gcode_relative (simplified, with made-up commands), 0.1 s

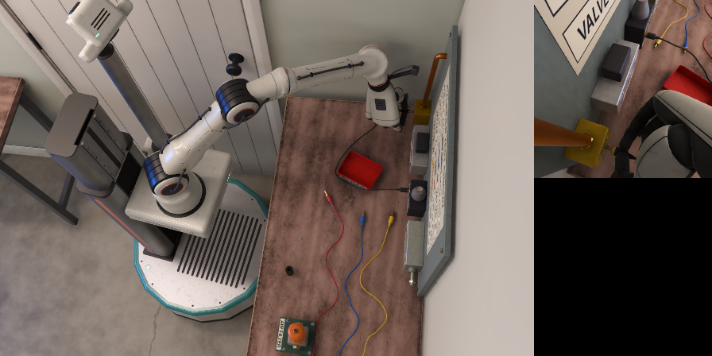R 713 438 78, 34 50 -80, 10 -86 -50, 0, tips 24 51 154, 26 79 156, 9 65 88, -15 62 79, -32 60 71. Base. Camera 727 -517 1739, -21 34 -92, 95 29 -11

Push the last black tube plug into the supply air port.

G91 G1 X0.0 Y0.0 Z0.0 A0.0 B0.0 C0.0 S0.3
M100 (middle) 0.0 0.0 0.9
